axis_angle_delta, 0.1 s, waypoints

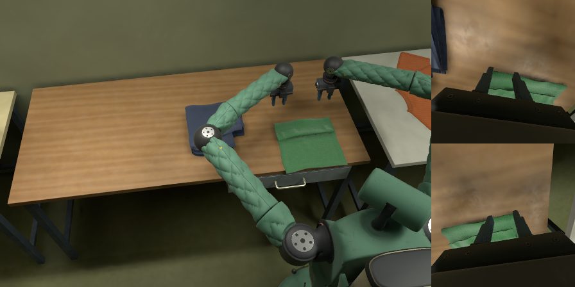R 859 -110 242, 0 0 -100, 1 -100 0, 42. L 858 126 241, 0 0 -100, 1 -100 0, 42. Base. Camera -417 586 1656, 60 -6 -80, -13 -99 -2

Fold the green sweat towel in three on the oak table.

right position: -0.4 -0.5 -0.1; rotation: -0.04 0.04 -1.00 5.8
left position: -0.4 0.3 -0.1; rotation: 0.05 0.08 1.00 5.9
base: 0.0 -0.1 0.0
